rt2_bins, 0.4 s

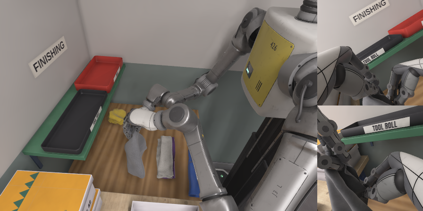R 563 92 254, -5 76 -64, 100 7 0, 0, tips 17 44 135, 27 56 136, 6 52 135, -11 51 131. L 551 112 352, 37 -19 -91, -91 13 -40, 0, tips 17 -41 136, 26 -53 135, 7 -54 137, -11 -51 131. Base. Camera 437 574 885, 3 -75 -66, -100 -8 4

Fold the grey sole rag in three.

0 127 113 136 107 115 123 255 128 128 128 128 128 128 128 128 128 128 128 128 126 126 128 104 141 130 255 128 128 128 128 128 128 128 128 128 128 128 128 128 128 128
